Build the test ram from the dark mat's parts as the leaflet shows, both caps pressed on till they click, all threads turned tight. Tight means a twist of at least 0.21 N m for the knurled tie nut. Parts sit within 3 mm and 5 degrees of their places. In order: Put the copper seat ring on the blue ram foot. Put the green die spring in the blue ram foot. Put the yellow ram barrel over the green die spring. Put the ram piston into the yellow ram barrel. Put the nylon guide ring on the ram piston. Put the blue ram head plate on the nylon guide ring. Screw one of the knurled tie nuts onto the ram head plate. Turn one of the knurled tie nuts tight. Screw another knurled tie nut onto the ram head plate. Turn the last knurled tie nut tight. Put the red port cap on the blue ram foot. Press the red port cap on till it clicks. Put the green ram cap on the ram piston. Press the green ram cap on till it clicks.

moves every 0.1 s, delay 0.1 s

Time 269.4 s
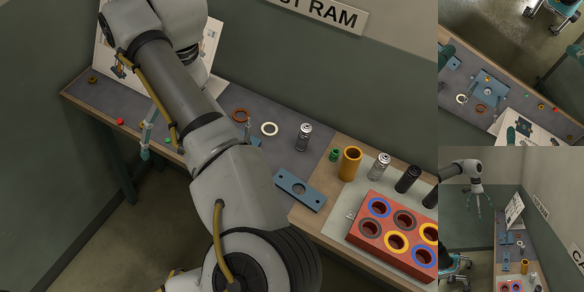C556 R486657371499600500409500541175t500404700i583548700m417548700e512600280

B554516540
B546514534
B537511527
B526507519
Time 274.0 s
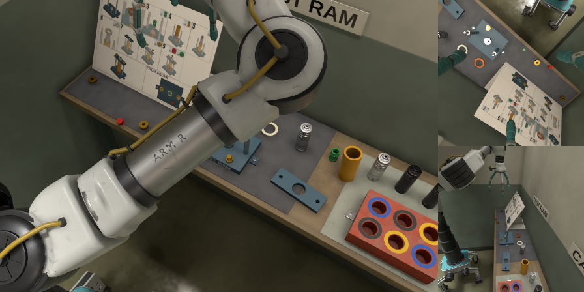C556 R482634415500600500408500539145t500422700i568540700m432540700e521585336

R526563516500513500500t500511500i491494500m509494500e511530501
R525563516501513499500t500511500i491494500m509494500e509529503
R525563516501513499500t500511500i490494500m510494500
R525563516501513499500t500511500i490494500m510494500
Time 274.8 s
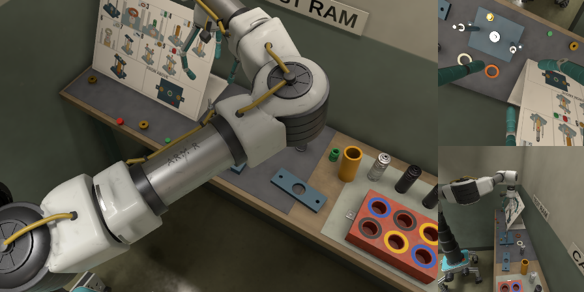C556 R500677427499600500424500565087t500451700i544525700m456525700e526603339

R525563516501513499500t500509498i489494498m511494498
R525563516500513499500t500502500i498499500m502499500
R525562516500513499500t500504500i495497500m505497500e493527515
R523559515501511499500t500500501i500500501m500500501
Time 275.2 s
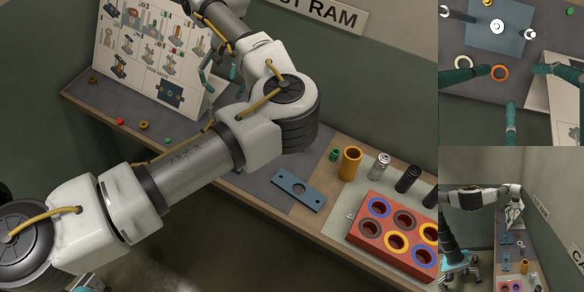C556 R509698433500600500435500576065t500461699i534519699m466519699e525613343

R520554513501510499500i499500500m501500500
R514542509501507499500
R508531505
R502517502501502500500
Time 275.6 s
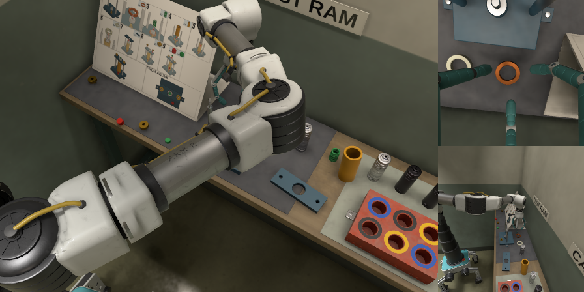C556 R516717438500600500444500583065t500461700i534520699m466520699e522622348

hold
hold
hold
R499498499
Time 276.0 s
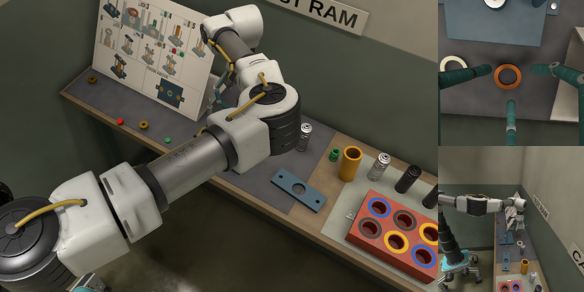C556 R517722438500600500446500584066t500461700i534520699m466520699e521624349

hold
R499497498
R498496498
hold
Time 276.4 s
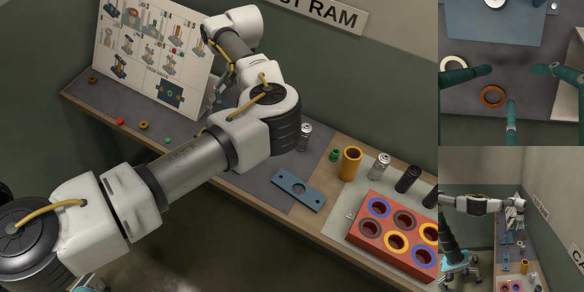C556 R517722438500600500446500584066t500461700i534520699m466520699e522624349

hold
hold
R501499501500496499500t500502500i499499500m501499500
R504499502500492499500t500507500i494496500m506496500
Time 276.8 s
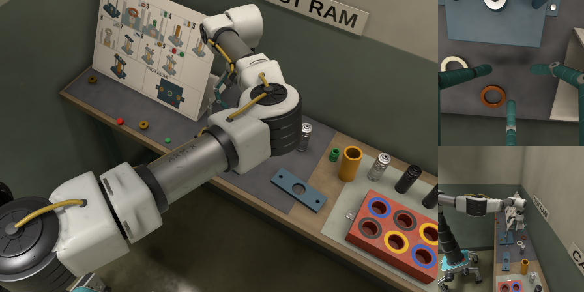C556 R517721438500600500446500584066t500461700i534520699m466520699e522624348

R508499504501486498500t500512500i490494500m510494500
R511498506501482498500t500512500i490494500m510494500e496500506
R513499507501479497500t500512500i490494500m510494500
R514498507501478497500t500512500i490494500m510494500
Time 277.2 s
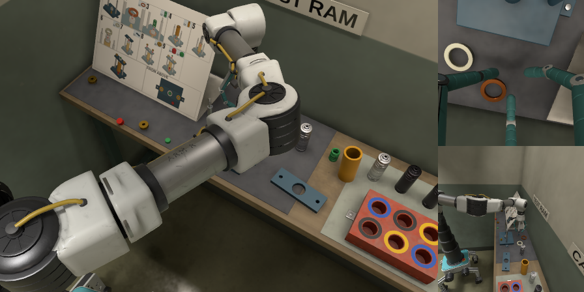C556 R520721440502600501433500574041t500474700i524514699m476514699e521624349

R514500507502477497500t500510500i490494500m510494500
R515500506502478497500t500508498i490494497m510494497
R515500506502478498500t500502500i499499500m501499500
R515500507502478498500t500503499i497498499m503498499
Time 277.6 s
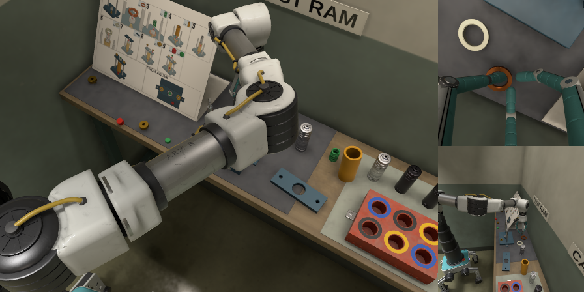C556 R525722443504600504416501555014t500487699i511506698m489506698e520625350

R513501507502479498500t500513496i485492495m515492495
R511502506502482498500t500500501i500500501m500500501
R508505503502487498500t500496502i504502502m496502502
R504508502501492499500
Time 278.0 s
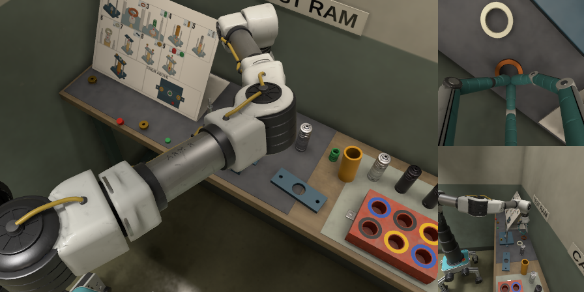C556 R530723445505600507406502534005t500491698i507504698m493504698e520626351

R501507500
R499504500t500499500
hold
hold
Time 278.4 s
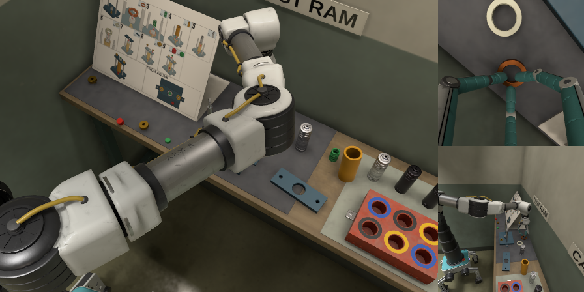C556 R531725446505600508404502529015t500486700i512507699m488507699e520628351

hold
R499499499t500505500i496498500m504498500
R499501499
R499503499t500505500i496498500m504498500
R499505499t500505500i496498500m504498500
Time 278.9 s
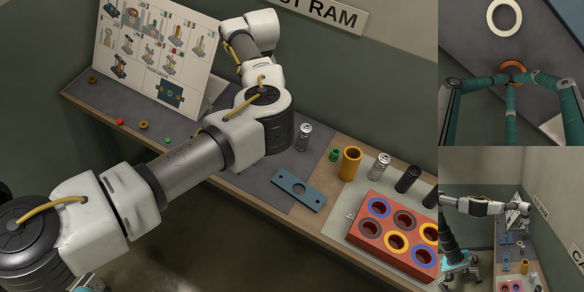C556 R531726446505600508404502530007t500491700i509505699m491505699e520628351

R499505499t500505500i496498500m504498500e497502504
R499506499t500505500i496498500m504498500
R498505499t500501500i499499500m501499500
R498505499t500506498i494496498m506496498
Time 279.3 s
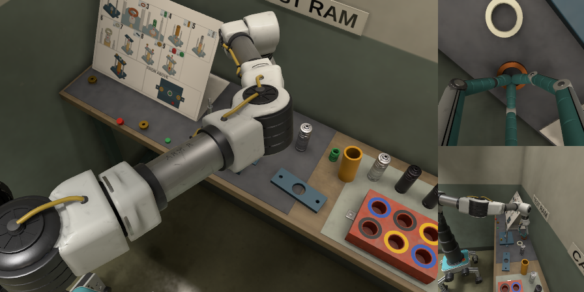C556 R531728446505600508404502529000t500495700i506504700m494504700e519629352

R498505498i493496497m507496497
R499505498
R499505499
R499505499
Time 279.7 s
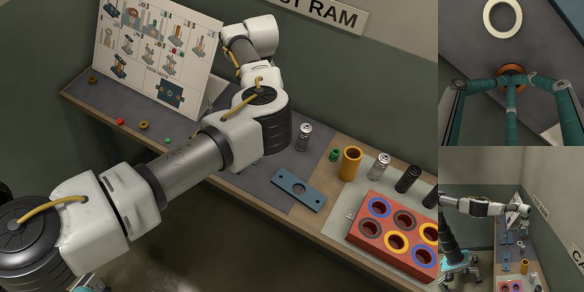C556 R531730446505600508404502530000t500495700i505503700m495503700e519629352

R499505499
R499505499
R498504499
R498498499t500509497i490494496m510494496
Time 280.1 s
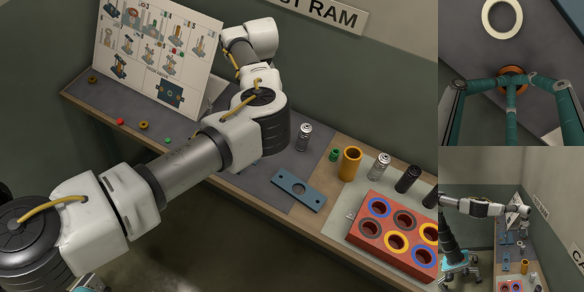C556 R531732446505600508405502530000t500495700i505503699m495503700e518631352

Rt500513495i486491494m515491493
hold
Rt500512495
R499498499
hold
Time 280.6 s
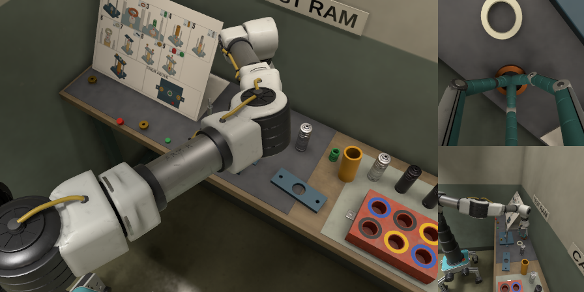C556 R531732446505600508404502530000t500496699i505503699m496503699e518631352

Rt500509496i489493495m511493495
R499499499t500504498i495497498m505497498
R497500497
R495500493m505497498
R492500489i495497498
R491500487
R492500489
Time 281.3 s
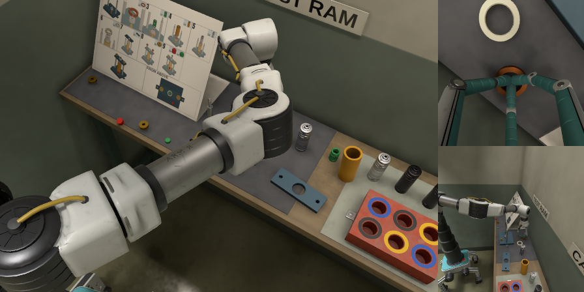C556 R530732445505600508405502530000t500495699i504503699m495504700e520630351

R494500493500499500500
R497496496500498500500t500504499
R498489498
R498485498
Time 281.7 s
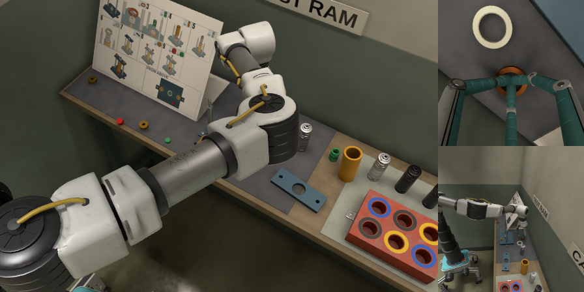C556 R529732442505600508404502529000t500495699i504504699m495504700e522630348

R498486499t500504498
hold
hold
hold
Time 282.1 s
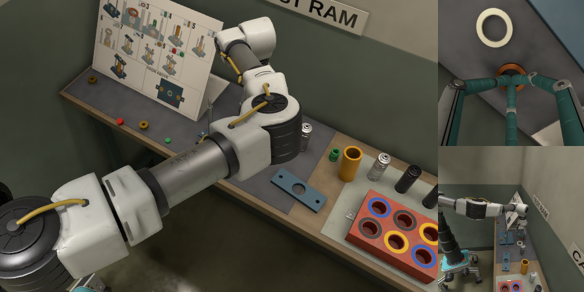C556 R529728442505600508404502528000t500495699i505504699m495504700e522628347

R499495500499497500500i496498498m505497498
R499491500498494501500t500502499i497499499m504498498
R500487501497489502500t500495500i504502500m497502500
R500485502495486503500t500485500i512507500m488507500
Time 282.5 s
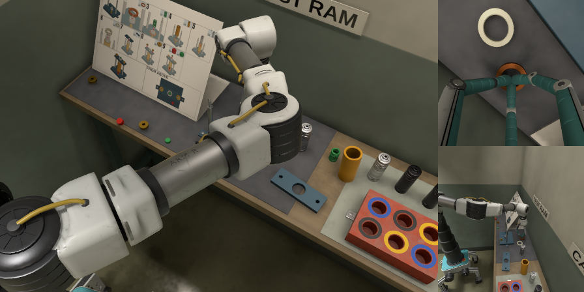C556 R529727442504600507403502525000t500495699i505504699m495504700e522628348

R500486502495484502500t500479500i517510500m483510500
R499490502495485502500t500479500i519511500m481511500
R499498501497489501500t500482500i517510500m483509500
R499505500t500486500i513507500m487507500e492502512
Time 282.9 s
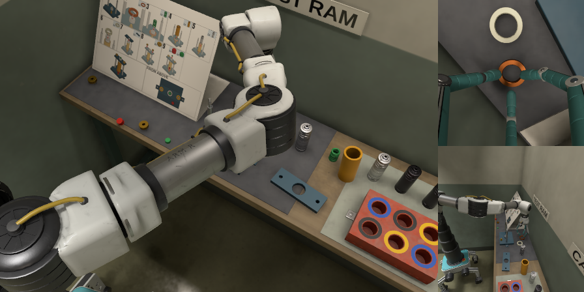C556 R529723442501600502400500509038t500474699i522513699m479513699e520627351

R499507499499497500500e494503508
R499503499t500497500i503501500
hold
hold
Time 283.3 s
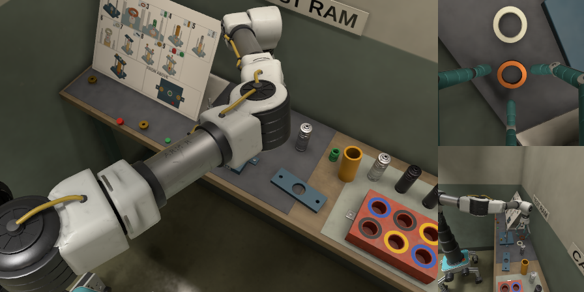C556 R529725443500600500400500503066t500460699i534520699m466520699e518627353

hold
R498506499
R498513499
R498517498
R498516498t500502500i498499500m502499500
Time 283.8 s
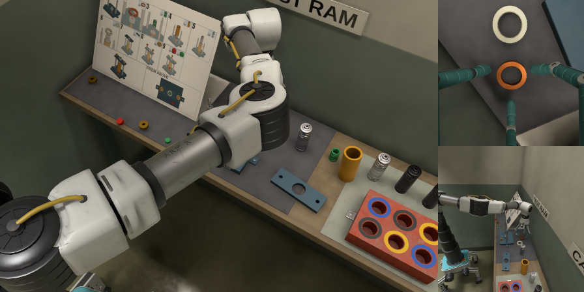C556 R529727443500600500400500503066t500460699i534520699m466520699e518629354

R498511498t500508500i496498500m504497500
R498507499t500504500
Rt500504500i496497500m504497500
Rt500504500i496498500m504498500
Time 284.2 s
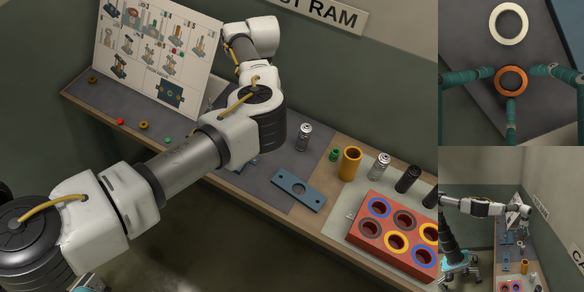C556 R529732442500600500400500503058t500466699i531518699m469518699e517631354

Ri496498500m504498500
Ri496498500
Ri498499500
Rt500506499i492496498m508495498
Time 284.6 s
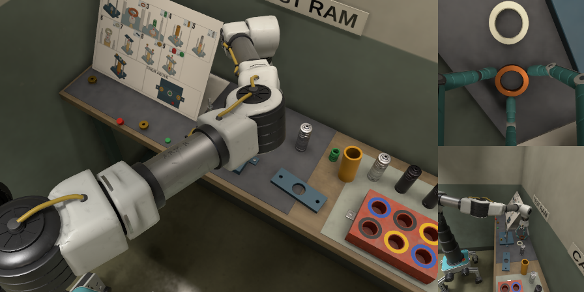C556 R529732443500600500400500503051t500470699i529516699m473516699e517631354

R499495498t500511497i485492496m515492496
R498485497t500514496i482490495m518490495
R493474489t500512497i484490496m516491496
R484464477t500510498i485491496
R475464463t500509498m514492496e527478463
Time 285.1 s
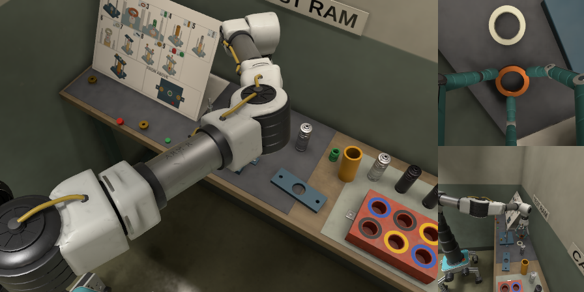C556 R528727441500600500400500503046t500473698i527516699m474515699e518630353

R469468453i486492497e528479457
R466476448t500509498i487492497e526482453
R464482446t500508498m513493496
R465489447i487493497m513493497
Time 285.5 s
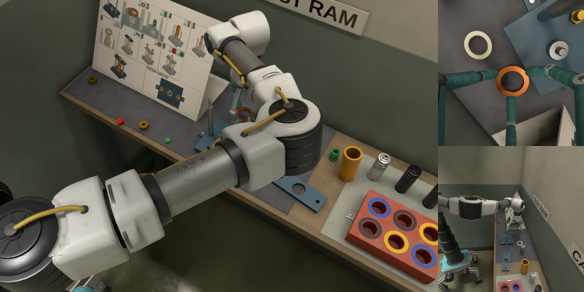C556 R519718427501600501400501503046t500472698i527516699m475515699e528622339

R467498452m512493497
R475506463
R484513478
R492513490
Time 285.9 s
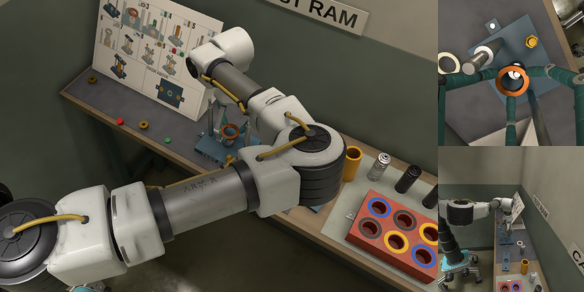C556 R509718411501600501400500503047t500472698i527516699m474515699e533621326

R496509497
hold
hold
hold
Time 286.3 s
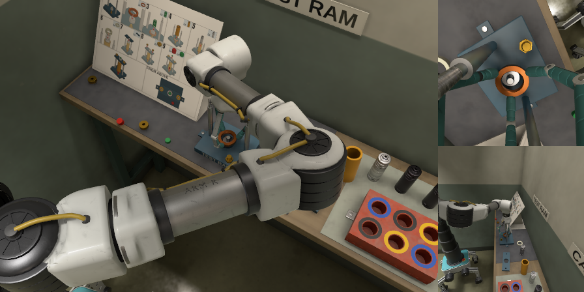C556 R508721410500600500400500503047t500472698i527516699m474515699e534623325

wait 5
R499500500
R500502500
R501504500
R501505500
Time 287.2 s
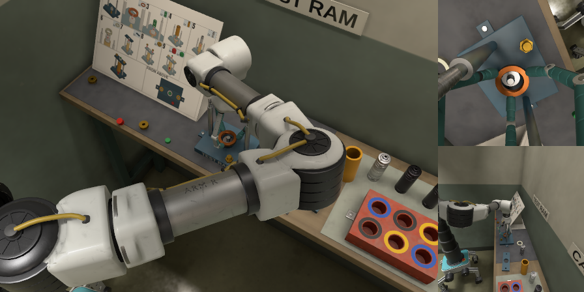C556 R508722410500600500400500503047t500472698i527516699m474515699e534623325

R500505500
R499505500
R499506499
R499506499
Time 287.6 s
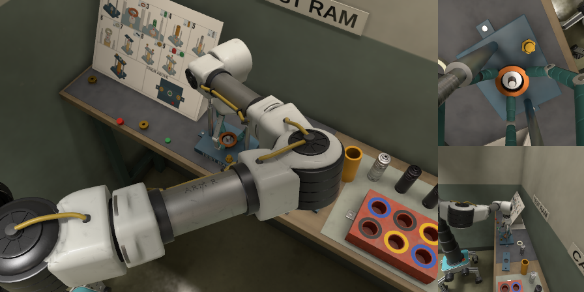C556 R509724410500600500400500503047t500472698i527516699m474515699e534624326

R499506499
R499506499e499500503
R499506499
R499506499
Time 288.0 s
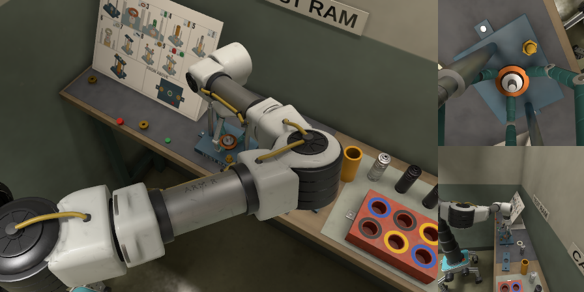C556 R509727410500600500400500503047t500472698i527516699m474515699e533625326

R498505500
R499498499
Rt500508499m513494497
hold
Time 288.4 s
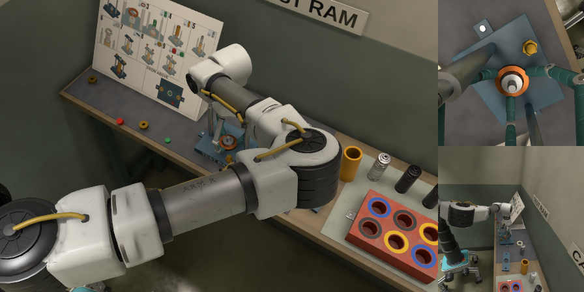C556 R509727410500600500400500503047t500472698i527515699m474514699e533624327

hold
hold
hold
R498499500500501500500t500505499i492496498m508496498
R498499500500502500500t500501500i499499500m501499500
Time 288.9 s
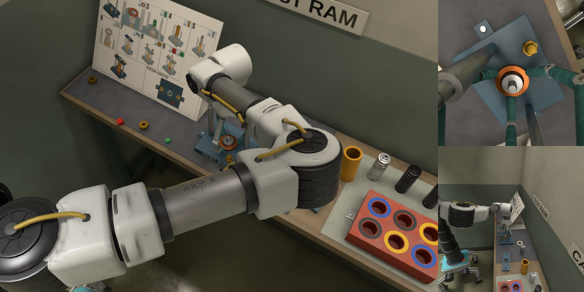C556 R509727410500600500400500503047t500472699i527515699m475515699e533624326

R498499500500503500500t500499500i501500500m499500500
R499497499500503500500t500498500i501501500m499501500
R499486499500500500500t500498500i501501500m498501500
R499472499500498500500t500498500i502502500m498501500
